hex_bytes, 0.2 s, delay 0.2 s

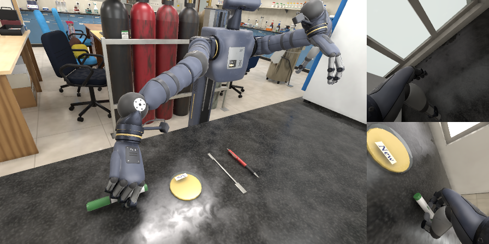R -117 397 273, -39 89 -23, 51 0 -86, 4, tips 18 33 106, 18 60 108, 7 44 65, -10 41 58, -21 40 52. L 492 166 656, 0 100 0, -52 0 85, 96, tips 15 12 123, 21 -106 124, 4 -106 125, -13 -107 122, -28 -104 102. Camera 409, 5 53 85, 100 -9 0

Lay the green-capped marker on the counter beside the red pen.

7DC7F77B2800800800FFF80080080080080080080080D7F980080B7F3800800800800800800800800800000800800800800800800800800800800800800800800800
